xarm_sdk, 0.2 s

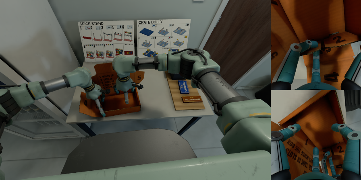R 494 11 96, 1 0 -100, -56 83 -1, 88, tips 0 -51 147, 45 26 147, -46 26 146. L 496 171 44, 2 -14 -99, -96 -28 2, 66, tips 0 110 127, 8 2 142, -5 -2 142. Base. Head -6 54. Camera 100 -5 683, 58 -6 -81, -10 -99 0
right.set_servo_cartesian([493.7, 11.4, 95.7, -179.7, 0.7, -145.7])
right.set_gripper_position(526)
right.move_thumb(0.0, -51.2, 147.0)
right.move_index(45.0, 25.8, 146.5)
right.move_middle(-45.7, 26.3, 146.4)
left.set_servo_cartesian([495.7, 170.6, 44.3, 178.7, -8.0, -73.8])
left.set_gripper_position(397)
left.move_thumb(0.0, 110.0, 127.4)
left.move_index(7.9, 2.2, 142.3)
left.move_middle(-5.2, -1.7, 141.7)
base.move(0.0, 0.0, 0.0)
head.move(-5.9, 54.0)

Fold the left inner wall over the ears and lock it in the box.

right.set_servo_cartesian([494.8, 11.1, 79.3, -179.7, 0.8, -145.8])
right.set_gripper_position(537)
right.move_thumb(0.0, -53.2, 147.0)
right.move_middle(-46.3, 26.8, 146.4)
left.set_servo_cartesian([495.7, 169.9, 44.3, 178.8, -8.0, -73.8])
left.set_gripper_position(395)
left.move_thumb(0.0, 108.9, 128.3)
left.move_index(-6.7, 1.7, 134.8)
left.move_middle(7.3, 3.0, 133.7)
